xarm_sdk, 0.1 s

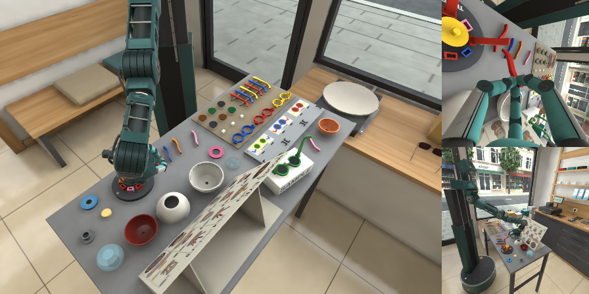R 505 5 128, -71 27 -65, -24 77 59, 0, tips 0 -6 151, 8 5 152, -8 5 152. Base. Camera 1014 160 759, -65 5 -75, 7 100 1
arm.set_servo_cartesian([504.5, 4.6, 128.1, 138.0, -29.1, -138.9])
arm.set_gripper_position(0)
arm.move_thumb(0.0, -5.6, 150.9)
arm.move_index(8.4, 4.8, 152.2)
arm.move_middle(-8.4, 4.8, 152.3)
base.move(0.0, 0.0, 0.0)

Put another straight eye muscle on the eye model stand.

arm.set_servo_cartesian([535.2, -23.8, 126.0, 135.4, -12.3, -136.9])
arm.move_thumb(0.0, -3.7, 149.9)
arm.move_index(-5.1, 0.8, 144.3)
arm.move_middle(5.6, 0.8, 144.3)
